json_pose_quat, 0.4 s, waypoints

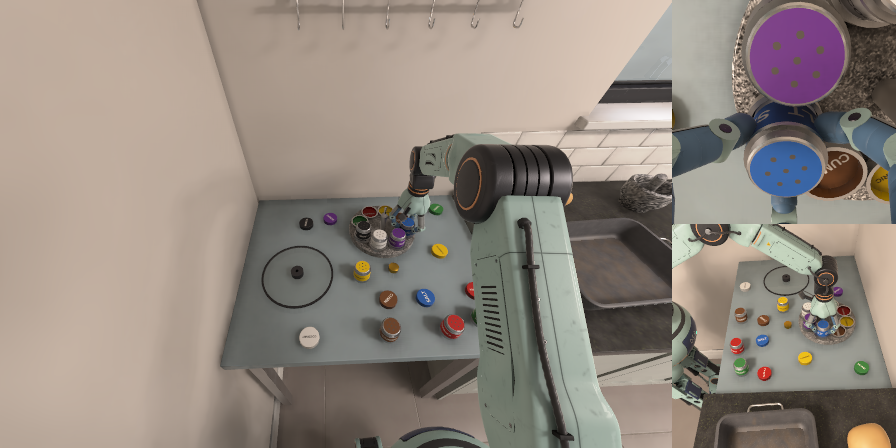R 613 -49 62, 1 -1 -100, 92 40 0, 43, tips 0 -28 146, 26 15 146, -27 16 146. Base. Camera 50 207 692, 68 -2 -74, -3 -100 0
{"arm": {"position": [0.613, -0.049, 0.062], "rotation": [0.005, 0.548, 0.837, -0.001], "gripper": 0.043, "thumb": [0.000, -0.028, 0.146], "index": [0.026, 0.015, 0.146], "middle": [-0.027, 0.016, 0.146]}, "base": [0.000, 0.000, 0.000]}

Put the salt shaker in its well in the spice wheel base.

{"arm": {"position": [0.613, -0.048, 0.070], "rotation": [0.005, 0.544, 0.839, 0.000], "gripper": 0.063, "thumb": [0.000, -0.040, 0.146], "index": [0.036, 0.021, 0.146], "middle": [-0.036, 0.021, 0.146]}}
